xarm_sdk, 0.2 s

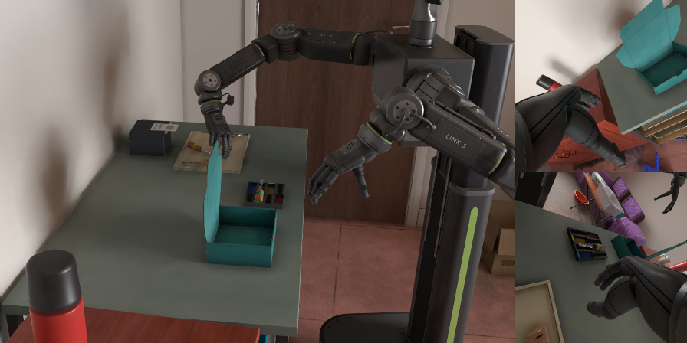R 544 -151 80, 10 5 -99, -42 91 1, 26, tips 13 20 105, 20 59 105, 6 59 106, -8 34 55, -18 33 50. L 335 460 254, 0 0 -100, -100 0 0, 81, tips 13 10 103, 18 -89 104, 3 -90 105, -11 -90 102, -24 -88 86. Base. Camera 587 1511 787, -8 -91 -42, -100 8 2
right.set_servo_cartesian([544.5, -151.0, 79.7, 179.7, 6.4, -155.4])
right.set_gripper_position(278)
right.move_thumb(12.9, 19.9, 104.5)
right.move_index(19.8, 58.8, 105.5)
right.move_middle(5.8, 59.0, 105.8)
right.move_ring(-8.4, 33.9, 55.4)
right.move_little(-17.9, 33.1, 49.9)
left.set_servo_cartesian([334.9, 459.7, 254.1, 179.9, -0.2, -90.1])
left.set_gripper_position(850)
left.move_thumb(12.6, 10.4, 103.3)
left.move_index(17.7, -89.1, 104.2)
left.move_middle(3.4, -89.5, 105.2)
left.move_ring(-10.5, -90.1, 102.1)
left.move_little(-23.7, -87.9, 85.7)
base.move(0.0, 0.0, 0.0)

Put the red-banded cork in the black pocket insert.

right.set_servo_cartesian([571.1, -190.2, 77.1, 179.7, 3.3, -170.9])
right.set_gripper_position(276)
right.move_thumb(13.0, 19.8, 104.5)
right.move_middle(5.8, 59.1, 105.8)
right.move_little(-18.0, 33.4, 49.4)
left.set_servo_cartesian([334.8, 459.6, 254.1, 179.9, -0.1, -90.1])
base.move(0.0, 0.2, 0.0)
